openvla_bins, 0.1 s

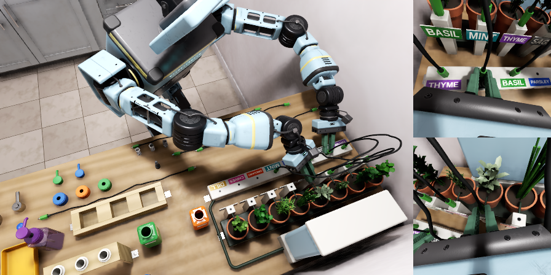R 355 133 903, 50 79 35, -72 60 -35, 13. L 471 47 1024, 8 97 24, -99 11 -9, 13. Base. Camera 1833, 2 -48 -88

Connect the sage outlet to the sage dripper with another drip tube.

128 128 128 128 128 128 66 128 128 128 129 128 128 66 128 128 128
